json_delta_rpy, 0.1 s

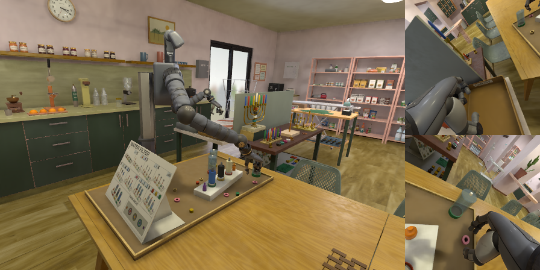R 510 -476 843, 0 0 -100, 97 26 0, 39, tips 15 20 124, 23 73 126, 6 74 126, -10 40 66, -21 39 59. L 460 320 1018, 0 0 -100, -86 51 0, 28, tips 16 -17 107, 16 -77 108, 6 -44 74, -10 -41 66, -21 -39 59. Base. Camera 55 -1550 1361, 14 95 -27, 99 -14 3

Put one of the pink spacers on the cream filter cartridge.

{"right": {"position": {"x": 4.7, "y": -2.6, "z": -7.2}, "rotation": {"roll": 0.0, "pitch": -0.2, "yaw": 2.6}, "grip": 0.41}}
